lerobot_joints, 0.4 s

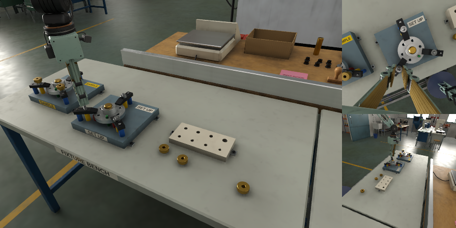R joints -33 46 86 -1 48 65, 763 479 132, 0 -1 -100, -52 -85 1, 24. Torso joints 159. Base. Camera 287 -204 579, 69 43 -58, 50 -86 -5
{"j1.pos": -33.4, "j2.pos": 46.3, "j3.pos": 86.1, "j4.pos": -0.7, "j5.pos": 48.2, "j6.pos": 65.3, "grip.pos": 13, "t1.pos": 158.6, "forward.pos": 0.0, "left.pos": 0.0, "turn_left.pos": 0.0}

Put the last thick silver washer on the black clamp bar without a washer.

{"j1.pos": -33.2, "j2.pos": 46.2, "j3.pos": 86.7, "j4.pos": -0.2, "j5.pos": 47.2, "j6.pos": 65.0, "grip.pos": 8, "t1.pos": 158.7, "forward.pos": 0.1, "left.pos": 0.2, "turn_left.pos": 0.0}
